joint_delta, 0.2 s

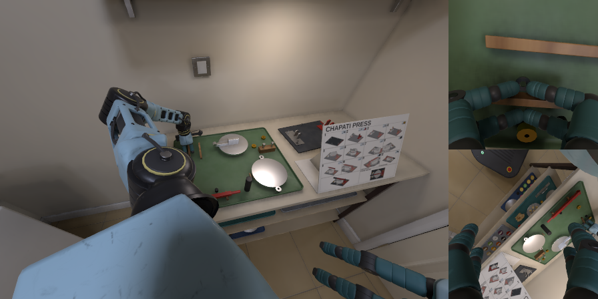R joints 142 45 -105 137 -46 59 144, 264 -25 1157, 1 39 -92, -48 81 34, 112, tips 19 -66 131, 19 66 131, -19 66 131, -19 -66 131. L joints 70 102 -114 72 -69 51 -142, 212 682 819, 0 0 -100, -23 -97 0, 6, tips 19 11 109, 19 -12 110, -19 -7 108, -19 6 108. Torso joints 735. Base. Head 60 46. Camera 92 72 1437, 35 60 -72, 87 -50 0

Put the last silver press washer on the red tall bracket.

R500501500501500500500500t500500500i500500500m500500500r500500500 L500519526518479521510494t500496498i500505497m500502499r500498499 B500500500
